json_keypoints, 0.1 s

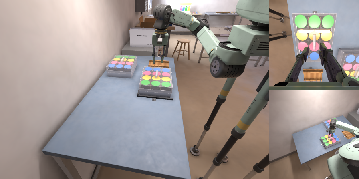R 566 -83 195, 0 0 -100, 100 3 0, 34. Base. Camera 546 680 506, 18 -80 -58, -98 -21 -1
{"arm": {"points": [566.3, -82.9, 314.7, 538.9, -83.6, 194.8, 593.4, -82.0, 194.7]}, "base": [0.0, 0.0, 0.000]}

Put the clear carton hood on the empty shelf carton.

{"done": true}
